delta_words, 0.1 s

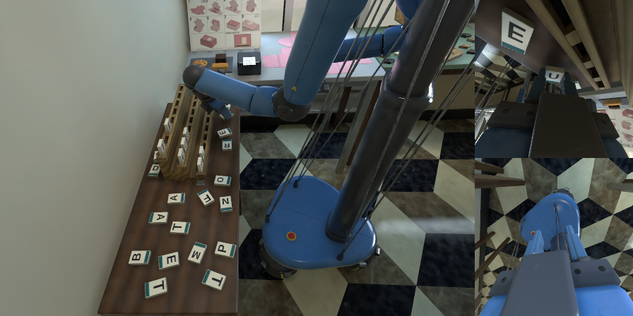R 259 685 946, -7 100 2, 80 4 59, 44. L -82 605 796, 31 89 33, -69 -2 72, 31. Base. Camera 1489, -4 73 68, 100 5 0

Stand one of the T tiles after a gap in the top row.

R right 0 L left 16 up 24 near 36 tipnear 6 cw 3 tipleft 15 close 15 B500500500
